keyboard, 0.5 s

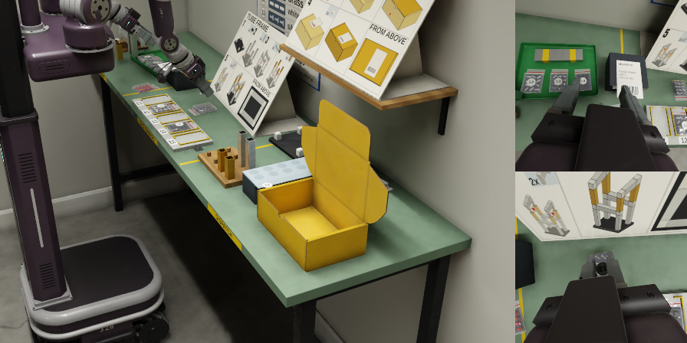R -163 792 1997, 49 83 27, 49 0 -87, 23. L -378 703 2268, 69 67 26, 35 0 -94, 74. Base. Camera 1658, 0 48 88, 100 0 0

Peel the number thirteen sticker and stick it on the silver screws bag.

R> d1 f19 x2
